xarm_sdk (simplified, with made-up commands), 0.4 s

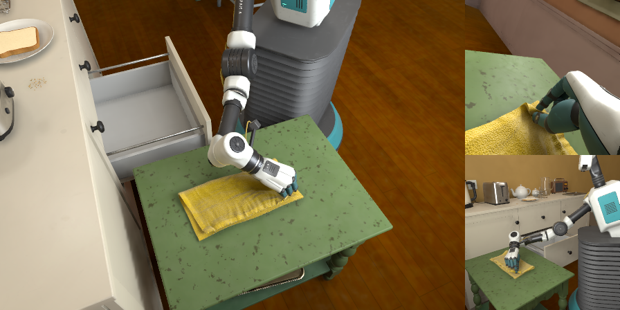R 578 211 565, -19 33 -93, -2 94 34, 0, tips 16 38 125, 16 55 126, 6 44 69, -10 41 61, -22 41 55. Camera 1096 311 1383, -53 -29 -80, -48 88 0
arm.set_servo_cartesian([578.0, 210.6, 564.9, 160.1, -9.9, -175.1])
arm.set_gripper_position(0)
arm.move_thumb(16.1, 37.6, 124.9)
arm.move_index(16.0, 55.1, 126.4)
arm.move_middle(6.2, 43.9, 68.6)
arm.move_ring(-10.3, 41.0, 60.8)
arm.move_little(-21.8, 40.5, 55.4)

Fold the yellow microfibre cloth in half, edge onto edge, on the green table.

arm.set_servo_cartesian([579.8, 212.5, 564.5, 160.0, -9.7, -175.2])
arm.set_gripper_position(2)
arm.move_thumb(15.3, 44.8, 123.3)
arm.move_index(17.3, 46.8, 124.1)
arm.move_middle(6.1, 43.9, 68.5)
arm.move_ring(-10.5, 41.3, 60.6)
arm.move_little(-21.4, 40.5, 55.3)
